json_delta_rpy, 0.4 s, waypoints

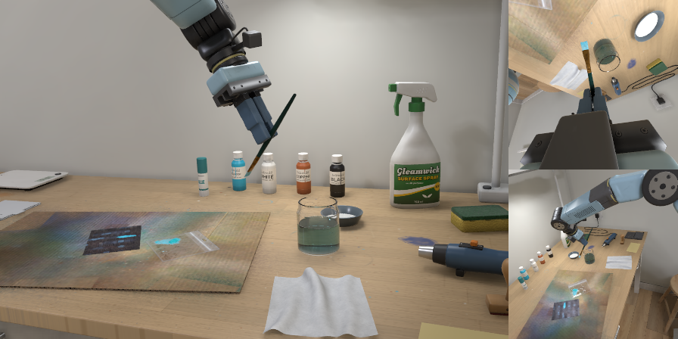R 945 -105 213, -14 -49 -86, 91 -40 7, 8. Camera 124 -386 357, 91 34 -23, 34 -94 -5

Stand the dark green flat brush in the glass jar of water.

{"arm": {"position": {"x": 28.3, "y": -110.0, "z": -4.8}, "rotation": {"roll": -13.7, "pitch": 10.4, "yaw": 7.8}, "grip": 0.00}}
